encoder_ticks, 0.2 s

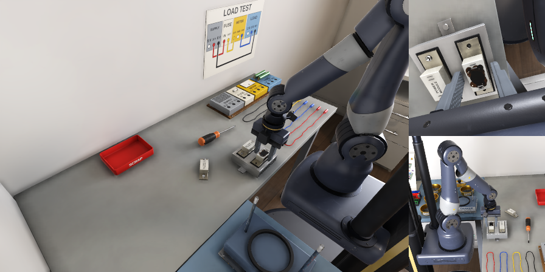R joints -26 15 127 0 38 116, 283 109 61, 0 0 -100, -100 1 0, 44. Torso joints 451. Base. Camera 51 693 637, 50 -57 -65, -72 -69 5
1753,2213,3495,2049,2482,3371,44,451,0,0,2048

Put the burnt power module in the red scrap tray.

1754,2219,3496,2049,2474,3371,44,451,0,0,2048
